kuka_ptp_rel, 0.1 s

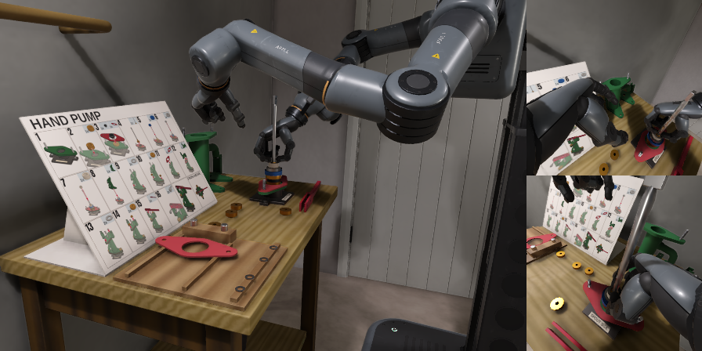R joints 78 32 -105 104 23 -37 118, 480 152 87, -17 39 -91, 95 32 -4, 3, tips 18 32 105, 25 59 107, 6 44 74, -13 40 66. L joints 9 53 3 106 92 -71 11, 542 282 212, -18 -61 -77, -96 29 0, 37, tips 16 -10 123, 27 -82 125, 6 -44 75, -13 -40 67. Torso joints 646. Base. Camera 98 1086 326, 39 -88 -26, -91 -41 1

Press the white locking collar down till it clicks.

R: PTP_REL {A1 -0.17, A2 -0.08, A3 0.01, A4 -0.16, A5 -0.13, A6 0.04, A7 -0.02}
R: GRIP(0.0)
